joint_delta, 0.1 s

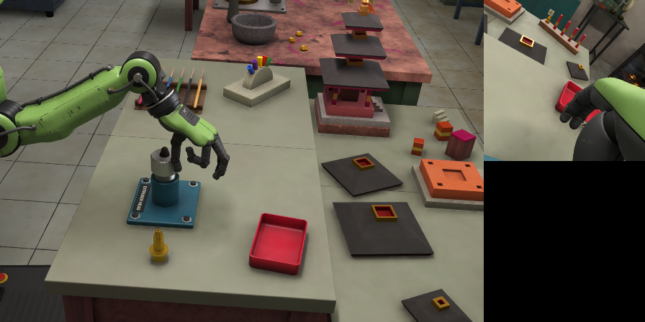R joints 12 11 108 -85 18, 534 -243 114, 0 0 -100, 96 -30 0, 63, tips 6 11 123, 23 89 125, 7 89 125, -10 40 66. Torso joints 820. Base. Camera 519 -1207 749, 9 84 -54, 100 -7 6

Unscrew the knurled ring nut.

R497461510503434503t513496501i500500500r500500500 B500500501
